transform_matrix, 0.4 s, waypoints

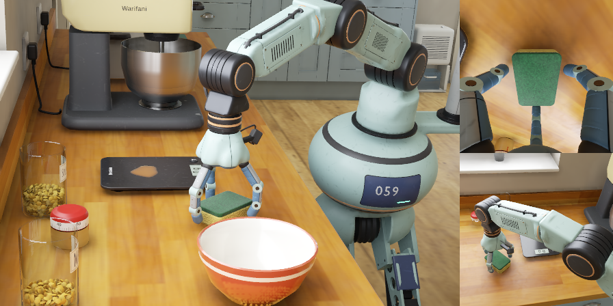R 449 -495 25, -1 0 -100, 98 18 -1, 99, tips 0 -58 147, 50 29 147, -50 29 147. Camera 1709 -706 590, -93 16 -34, 16 99 5
matrix: -0.175 0.985 -0.007 0.449 0.985 0.175 0.003 -0.495 0.004 -0.007 -1.000 0.025; gripper: 0.099; thumb: 0.000 -0.058 0.147; index: 0.050 0.029 0.147; middle: -0.050 0.029 0.147

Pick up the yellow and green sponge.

matrix: -0.175 0.985 -0.007 0.449 0.985 0.175 0.002 -0.495 0.003 -0.006 -1.000 0.025; gripper: 0.093; thumb: 0.000 -0.051 0.147; index: 0.045 0.026 0.147; middle: -0.045 0.026 0.147
